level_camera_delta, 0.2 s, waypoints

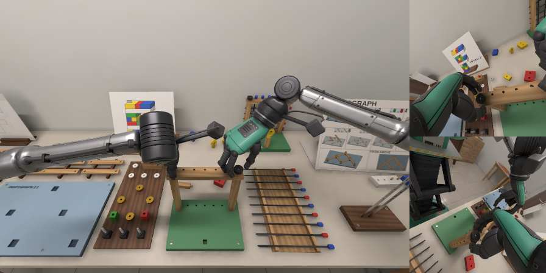R 91 360 299, 0 100 0, -92 0 -39, 34, tips 15 22 124, 24 72 125, 7 72 125, -10 40 66, -21 40 59. L -90 359 297, 0 100 1, 34 1 -94, 35, tips 15 -22 124, 24 -72 126, 6 -72 125, -10 -40 66, -21 -40 59. Base. Head 0 35. Camera 1354, 0 64 77, 100 0 0

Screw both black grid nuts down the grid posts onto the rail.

R500500500500500500497t500503500i500497500m500497500r500500500l500499501 L500500500500500500497t500497500i500503500m500502500r500500500l500500500 B500500500
